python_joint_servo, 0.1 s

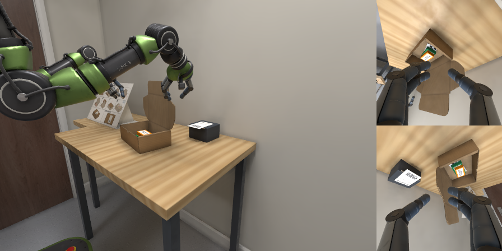R joints 6 7 113 19 -71 -147, 589 -159 243, 21 60 -78, -93 37 4, 34, tips 0 -26 145, 12 25 147, -12 25 147. L joints 12 -8 128 6 -75 -140, 490 224 220, 27 -46 -84, 78 62 -8, 34, tips 0 26 145, 12 -25 146, -12 -25 146. Torso joints 668. Base. Camera 197 -758 325, 58 77 -28, 80 -60 0
right.servo_j([0.112, 0.119, 1.971, 0.324, -1.239, -2.571])
right.gripper.move(0.034)
right.move_thumb(0.000, -0.026, 0.145)
right.move_index(0.012, 0.025, 0.147)
right.move_middle(-0.012, 0.025, 0.147)
left.servo_j([0.213, -0.140, 2.242, 0.113, -1.312, -2.444])
left.gripper.move(0.034)
left.move_thumb(0.000, 0.026, 0.145)
left.move_index(0.012, -0.025, 0.146)
left.move_middle(-0.012, -0.025, 0.146)
torso.move(0.668)
base.move(0.000, 0.000, 0.000)

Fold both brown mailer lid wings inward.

right.servo_j([0.076, 0.114, 1.910, 0.303, -1.167, -2.560])
right.gripper.move(0.035)
right.move_thumb(0.000, -0.027, 0.145)
left.servo_j([0.259, 0.036, 2.026, 0.335, -1.272, -2.637])
